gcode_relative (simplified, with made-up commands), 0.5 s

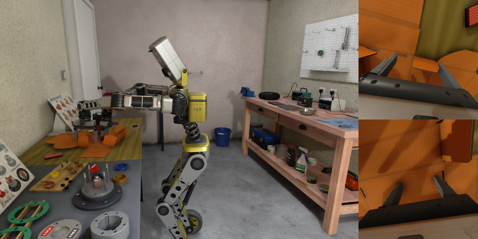R 554 -49 16, 18 0 -98, 1 -100 0, 80. L 604 115 52, 4 0 -100, 100 1 4, 105. Base. Camera -22 1437 514, 4 -97 -24, -100 -4 -1

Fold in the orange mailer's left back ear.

T1 G91 G1 X0.0 Y0.0 Z0.0 A0.0 B0.0 C0.0 S80.2
T2 G91 G1 X-38.3 Y-0.9 Z32.5 A-0.1 B5.2 C-0.4 S104.4
